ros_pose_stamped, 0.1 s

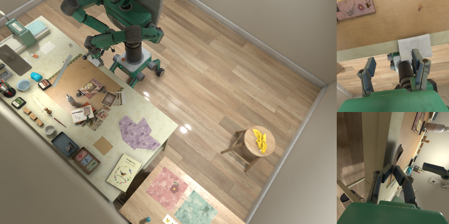R 399 -4 785, 85 0 -53, 53 0 85, 3. L 447 67 844, -4 -1 -100, 3 -100 0, 85. Base. Camera 956 1031 2294, -35 -18 -92, -63 77 9
right_pose: {position: {x: 0.3987, y: -0.0040, z: 0.7851}, orientation: {x: 0.617, y: 0.619, z: 0.345, w: 0.343}}
right_gripper: {position: 0.0027}
left_pose: {position: {x: 0.4467, y: 0.0675, z: 0.8440}, orientation: {x: 1.000, y: 0.017, z: -0.018, w: 0.002}}
left_gripper: {position: 0.0846}
base: {forward: 0.0000, left: 0.0000, turn_left: 0.000}

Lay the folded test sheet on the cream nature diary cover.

right_pose: {position: {x: 0.4146, y: -0.0115, z: 0.8158}, orientation: {x: 0.622, y: 0.623, z: 0.337, w: 0.334}}
right_gripper: {position: 0.0001}
left_pose: {position: {x: 0.4453, y: 0.1027, z: 0.8615}, orientation: {x: 0.997, y: 0.078, z: -0.018, w: -0.001}}
base: {forward: 0.0000, left: -0.0002, turn_left: 0.000}
